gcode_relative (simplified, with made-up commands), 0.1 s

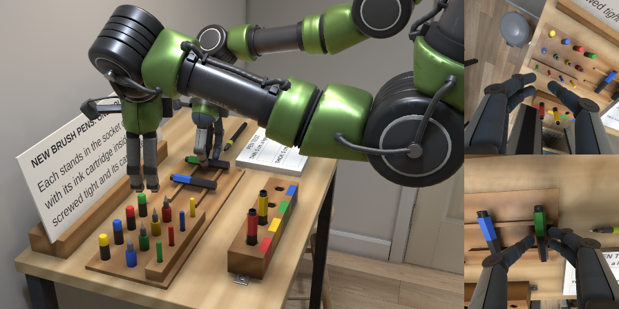R 578 -171 32, 0 0 -100, 4 -100 0, 21, tips 0 -20 145, 12 19 147, -12 19 147. L 542 159 171, 0 0 -100, 34 -94 0, 18, tips 0 18 146, 12 -17 147, -12 -17 147. Base. Camera 194 777 585, 29 -83 -47, -94 -33 1

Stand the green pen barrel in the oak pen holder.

T1 G91 G1 X-0.6 Y-0.4 Z-1.5 A0.0 B0.0 C0.0 S21.4
T2 G91 G1 X0.0 Y0.0 Z0.0 A0.0 B0.0 C0.0 S18.1
